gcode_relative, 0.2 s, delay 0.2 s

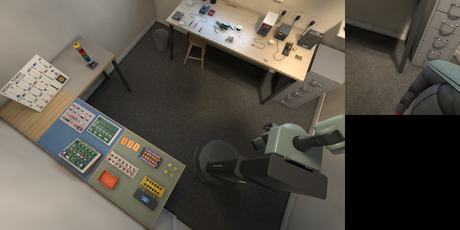R 508 -283 485, 6 32 -95, 95 -30 -4, 0, tips 21 41 149, 22 68 151, 8 53 80, -14 50 71. Base. Camera -295 477 2076, 31 14 -94, 41 -91 0

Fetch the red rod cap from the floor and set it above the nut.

G91 G1 X24.9 Y2.0 Z20.0 A-4.2 B3.5 C5.6 S0.1
